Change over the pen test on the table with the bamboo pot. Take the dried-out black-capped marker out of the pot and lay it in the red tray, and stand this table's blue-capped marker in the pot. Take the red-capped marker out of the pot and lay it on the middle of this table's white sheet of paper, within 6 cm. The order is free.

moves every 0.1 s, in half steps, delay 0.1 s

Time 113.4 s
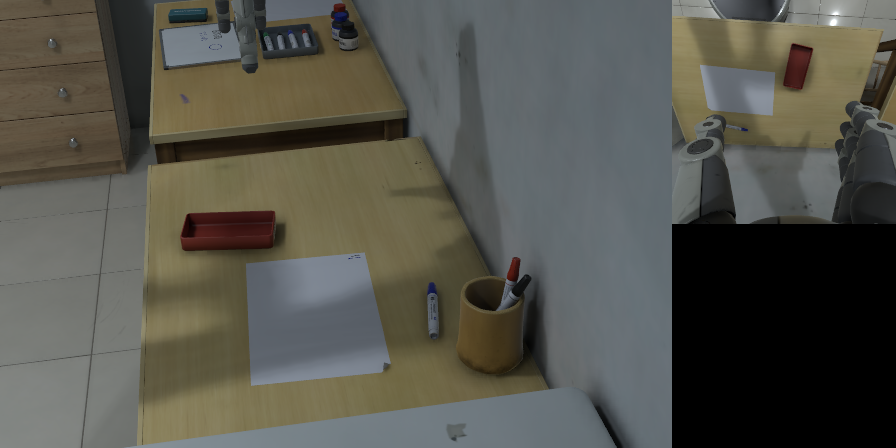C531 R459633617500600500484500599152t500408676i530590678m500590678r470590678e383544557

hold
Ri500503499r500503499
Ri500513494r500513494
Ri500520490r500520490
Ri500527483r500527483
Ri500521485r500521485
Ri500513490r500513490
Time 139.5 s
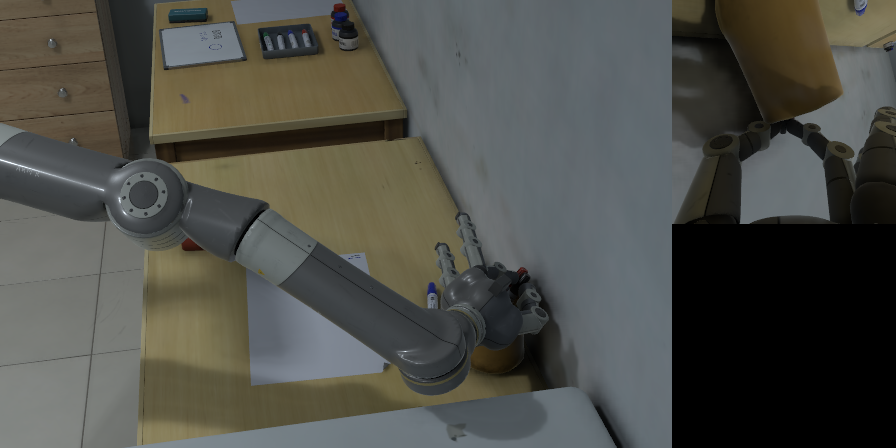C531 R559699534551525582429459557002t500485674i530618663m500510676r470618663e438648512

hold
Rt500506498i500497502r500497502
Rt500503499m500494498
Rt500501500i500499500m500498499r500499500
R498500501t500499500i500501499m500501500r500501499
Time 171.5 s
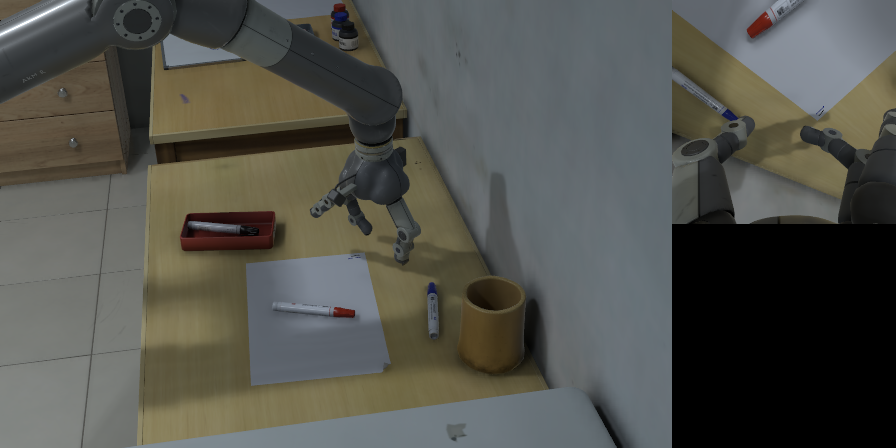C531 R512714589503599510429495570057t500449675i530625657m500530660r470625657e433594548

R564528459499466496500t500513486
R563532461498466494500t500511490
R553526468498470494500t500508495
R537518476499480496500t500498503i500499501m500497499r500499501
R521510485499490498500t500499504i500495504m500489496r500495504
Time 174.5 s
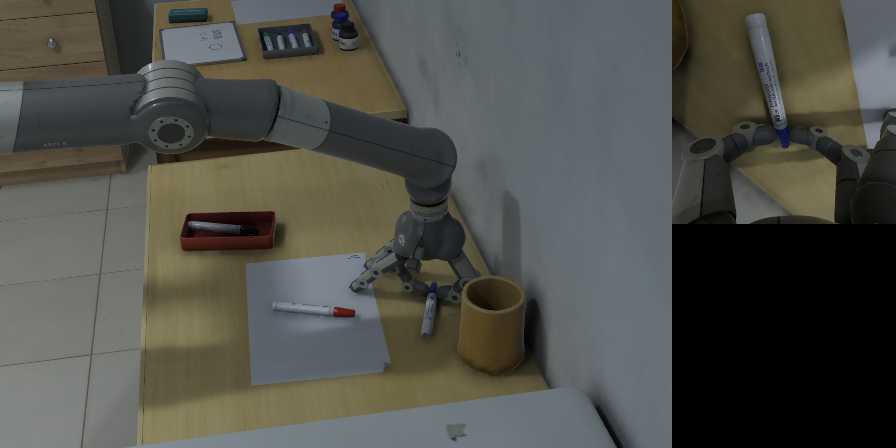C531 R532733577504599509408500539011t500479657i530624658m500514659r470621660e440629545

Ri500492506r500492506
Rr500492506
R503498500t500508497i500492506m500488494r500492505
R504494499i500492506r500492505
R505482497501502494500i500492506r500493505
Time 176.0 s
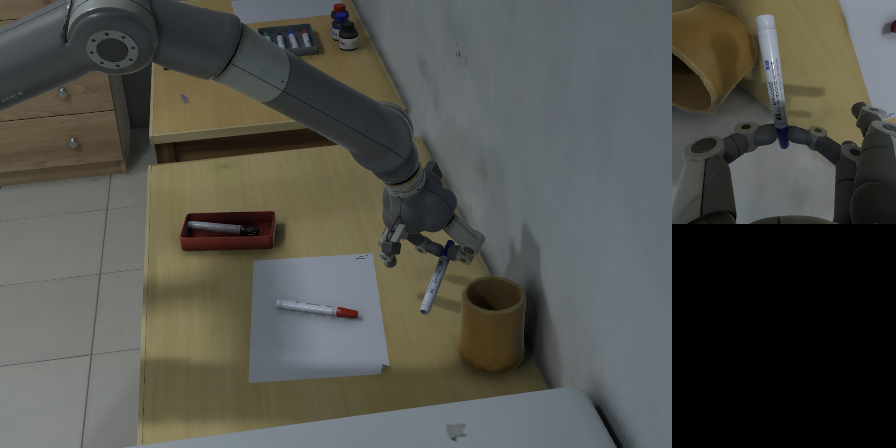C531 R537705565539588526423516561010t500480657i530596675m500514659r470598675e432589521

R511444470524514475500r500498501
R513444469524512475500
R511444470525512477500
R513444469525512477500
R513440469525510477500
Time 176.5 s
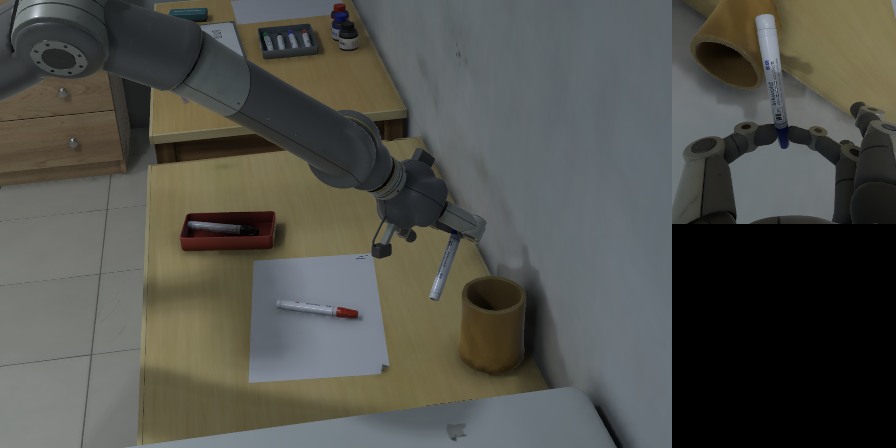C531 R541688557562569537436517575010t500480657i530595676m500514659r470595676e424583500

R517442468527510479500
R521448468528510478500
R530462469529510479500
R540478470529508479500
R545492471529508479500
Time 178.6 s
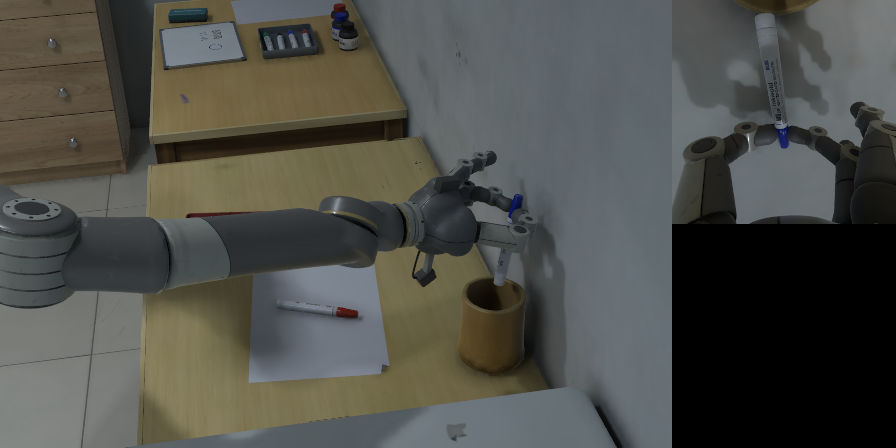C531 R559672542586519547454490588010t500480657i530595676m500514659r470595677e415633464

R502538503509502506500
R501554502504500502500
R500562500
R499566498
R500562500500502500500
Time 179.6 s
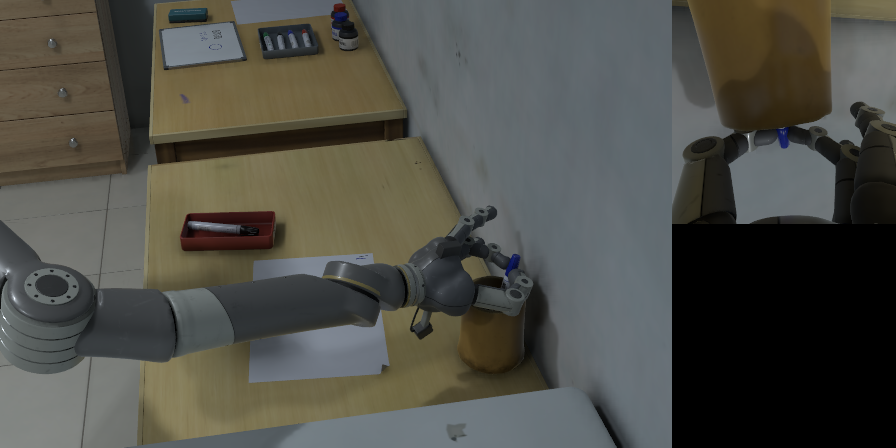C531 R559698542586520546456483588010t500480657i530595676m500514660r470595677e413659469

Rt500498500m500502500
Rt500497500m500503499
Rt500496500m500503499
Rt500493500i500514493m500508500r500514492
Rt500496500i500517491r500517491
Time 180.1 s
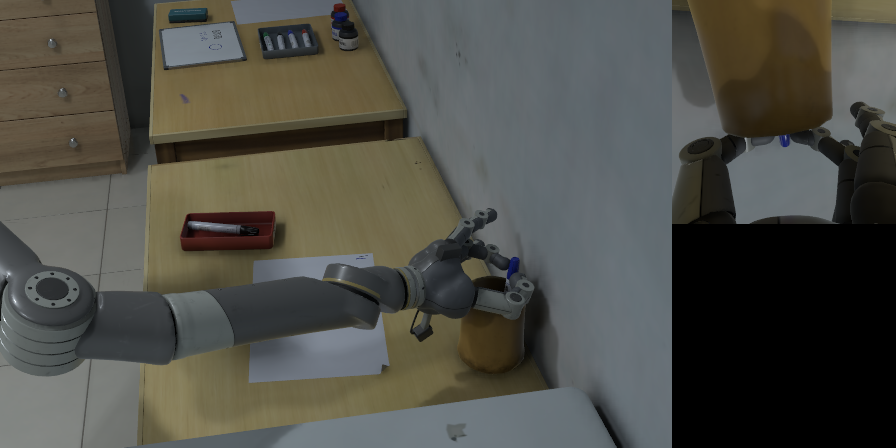C531 R559698542586520546456483588019t500476658i530596676m500518660r470595676e413660469

Ri500516490r500519489
Ri500516489r500514490
R495494496i500513491r500507494
R488486494i500509493r500505496
R476472487r500505496
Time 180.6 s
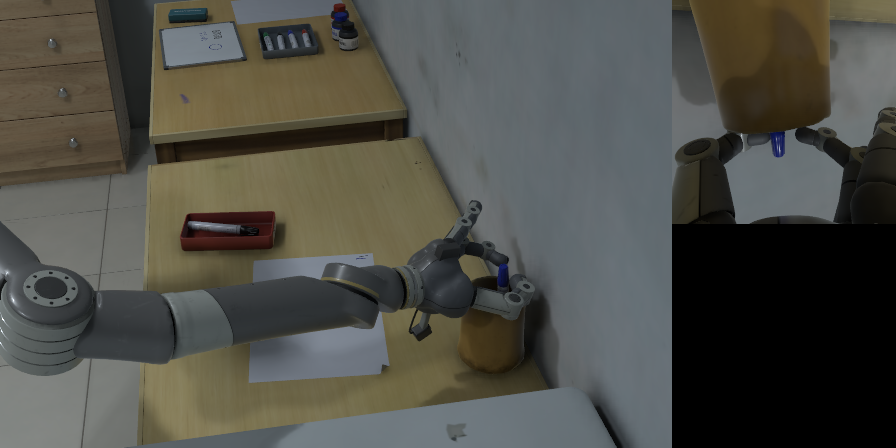C531 R558697542586520546456483588028t500473657i530622659m500524660r470616664e413659468

R466460483t500497500i500502498m500503500
R455452478t500490502m500512502r500505496
R447446476t500487509m500520515r500504496e464440452
R437444476t500475518i500503497m500520516e455438451
R431442478t500474515m500524512r500504496
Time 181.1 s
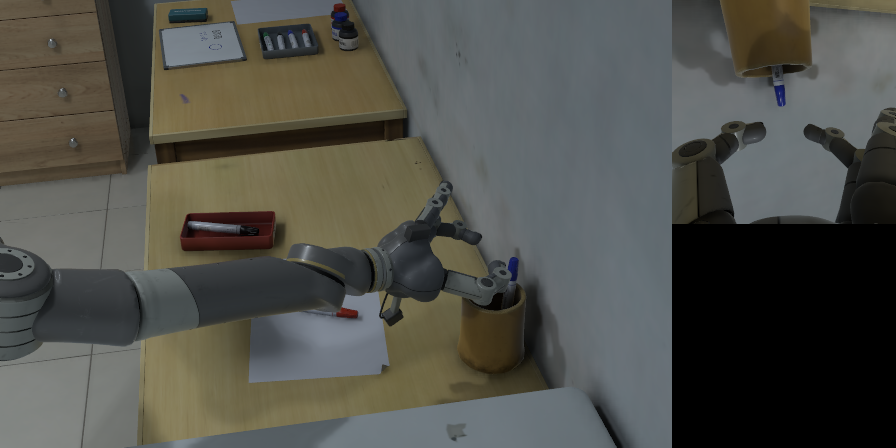C531 R546685536587520546457483589055t500462663i530622659m500540670r470621660e406645458

R433444478t500472509m500525505r500503497
R439446479t500473503m500528502
R452458485t500473500m500524501
R469472490t500478499m500518500r500503497
R486486498t500485499m500514499
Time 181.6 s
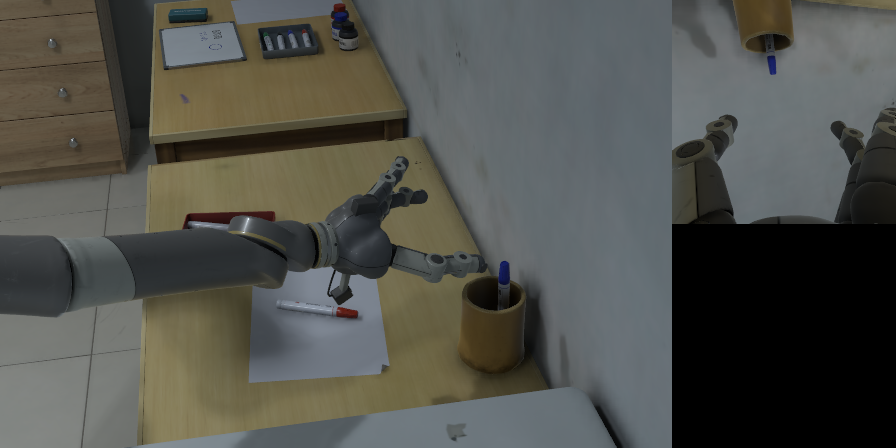C531 R530672531587520546457483589138t500419677i530622659m500580679r470619662e393627447

Rr500503497
R500500500t500496499r500503497
Rr500503497
Rr500503497
Rr500504496
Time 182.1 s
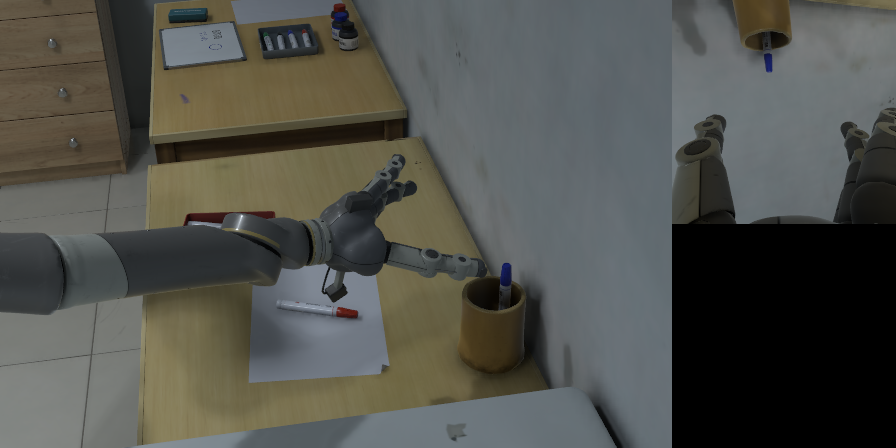C531 R529671530586520546456483588152t500408676i530622659m500591678r470616664e391625446

hold
R500498500r500506495
hold
hold
Rr500505496
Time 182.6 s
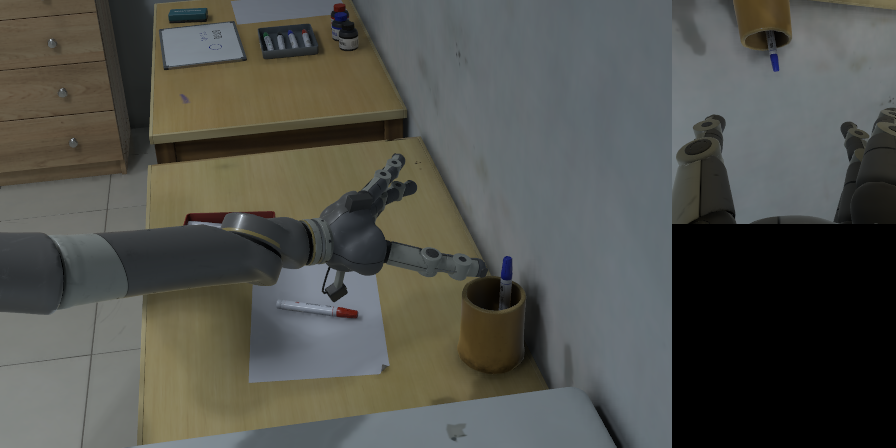C531 R529670530586520546456483588152t500407675i530622659m500591678r470617663e391625446

Rr500505496
Rr500505496
Rr500504496e500496500
Rr500503497e506478505
Re507464507
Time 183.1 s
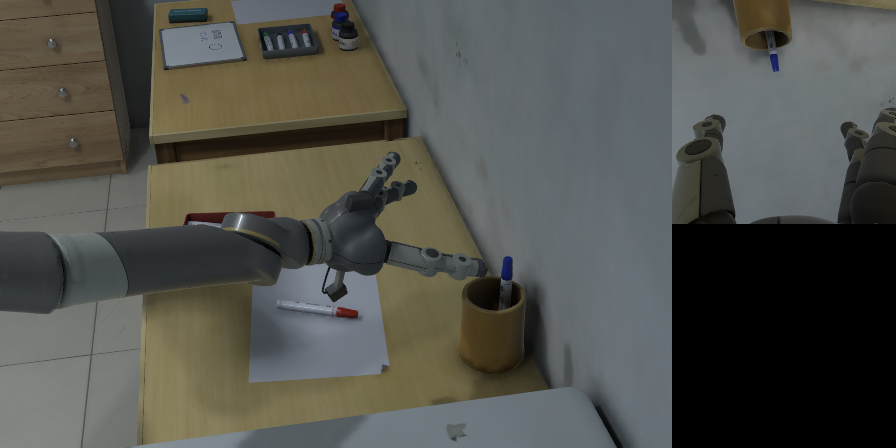C531 R529670530586520546456483588152t500407675i530622659m500591678r470623658e392625446

Re514460512
Re511456512
Re513454515
Re517450520
Re516446523
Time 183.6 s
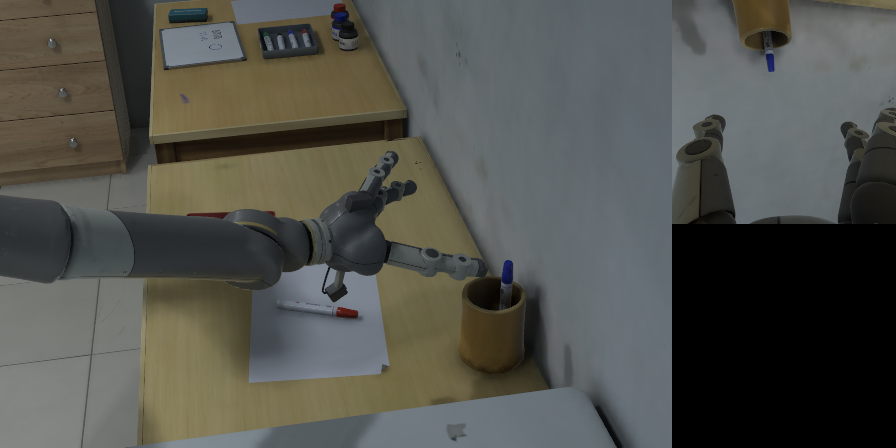C531 R529670530586520546456483588152t500407675i530622659m500591678r470625657e395614449

Re521444529
Re521442534
Re522442538
Re523442543
Re523444547
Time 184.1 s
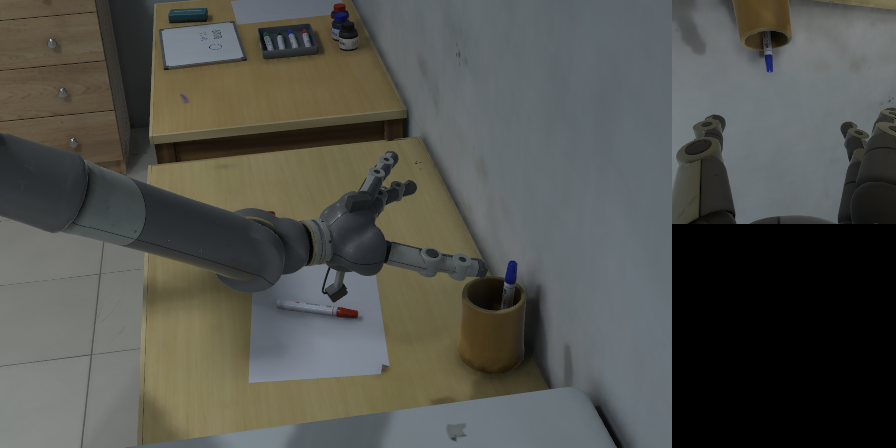C531 R529670530586519546456483588152t500407675i530622659m500591678r470625657e400599457

Re526448550
Re525452553
R501500502500500500500e524454554
Re523458557
R500500500e523462557
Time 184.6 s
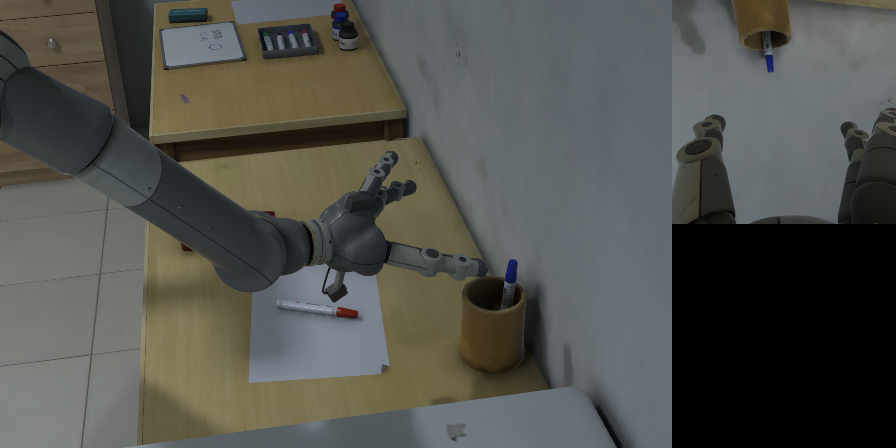C531 R529670531586519547456483588152t500407675i530622659m500591678r470625657e407585471

Re522466558
Re521470561
Re521474561
Re520478559
Re520482559
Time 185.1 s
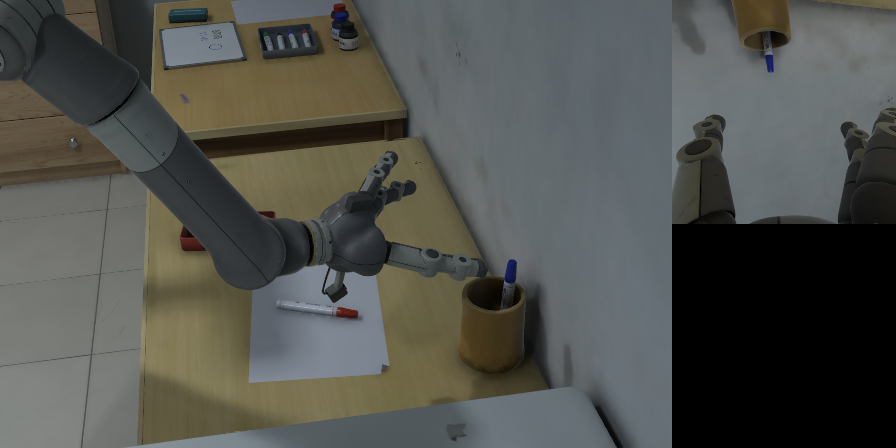C531 R529670530586519547456483588152t500407675i530622659m500591678r470625657e413576487

Re518484561
Re518488561
Re517490562
Re515494556
hold
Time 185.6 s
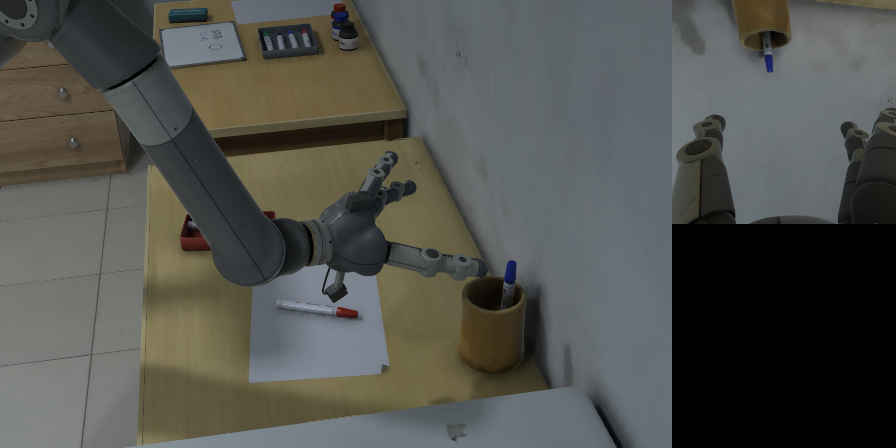C531 R529670530586519547456483588152t500407675i530622659m500591678r470625657e418573504

hold
hold
hold
hold
hold
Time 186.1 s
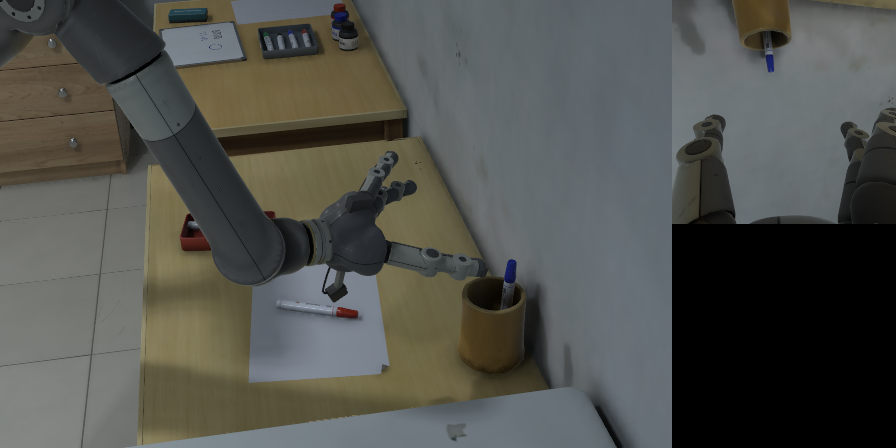C531 R529670530586519546456483588152t500407675i530622659m500591678r470625657e419572508

hold
hold
hold
hold
hold
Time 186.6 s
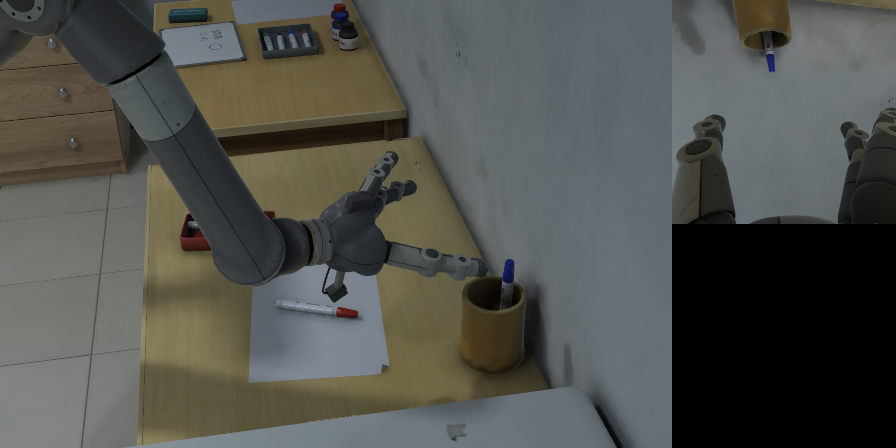C531 R529670530586519546456483588152t500407675i530622659m500591678r470625657e419572508

hold
hold
hold
hold
hold
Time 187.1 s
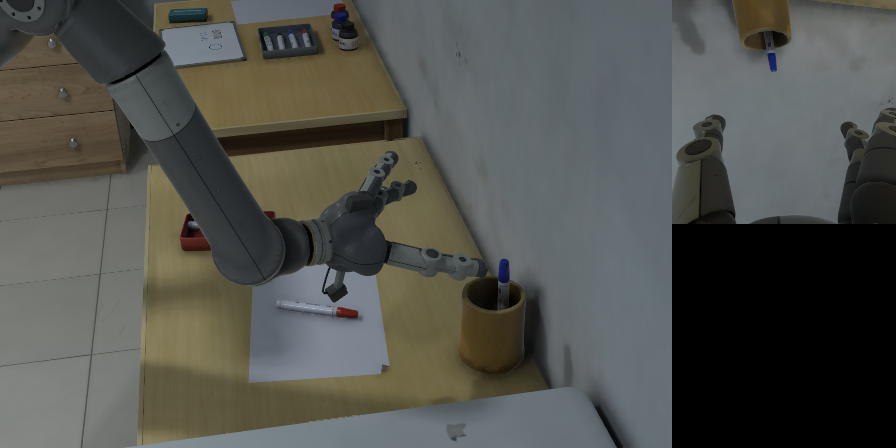C531 R529670530586519546456483588152t500407675i530622659m500591678r470625657e419572508

hold
hold
hold
hold
hold
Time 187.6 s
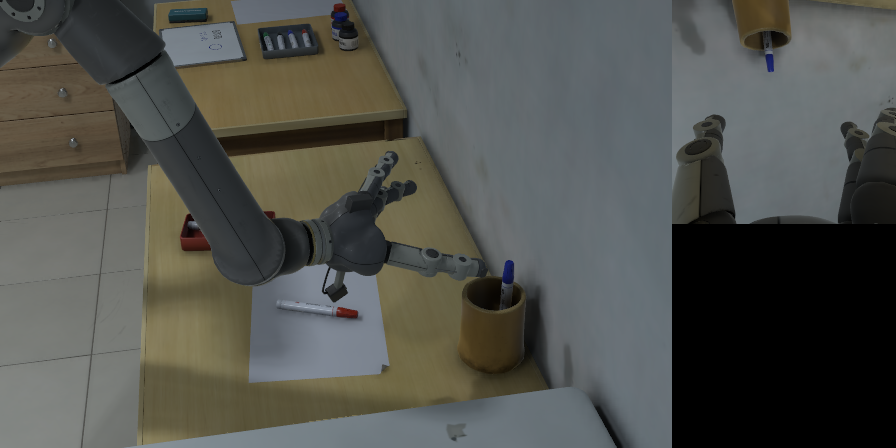C531 R529670530586519546456483588152t500407675i530622659m500591678r470625657e419572508

done
